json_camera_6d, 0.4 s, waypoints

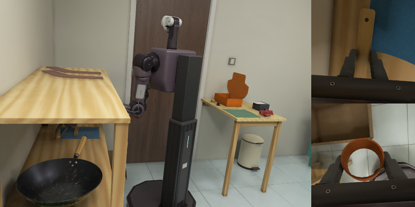R -161 97 2087, -32 80 50, 94 18 31, 66. L -598 178 1547, -62 76 17, 74 50 46, 24. Base. Camera 1409, 9 -96 -25
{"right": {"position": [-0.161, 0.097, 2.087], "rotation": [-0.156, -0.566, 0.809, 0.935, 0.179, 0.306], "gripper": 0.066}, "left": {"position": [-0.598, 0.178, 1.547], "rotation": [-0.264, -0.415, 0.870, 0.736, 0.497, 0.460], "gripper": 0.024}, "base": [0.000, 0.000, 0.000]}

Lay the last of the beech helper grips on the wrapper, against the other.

{"right": {"position": [-0.161, 0.098, 2.087], "rotation": [-0.157, -0.566, 0.809, 0.935, 0.179, 0.306], "gripper": 0.064}, "left": {"position": [-0.542, 0.144, 1.646], "rotation": [-0.207, -0.414, 0.887, 0.896, 0.285, 0.342], "gripper": 0.010}, "base": [0.000, 0.000, 0.000]}
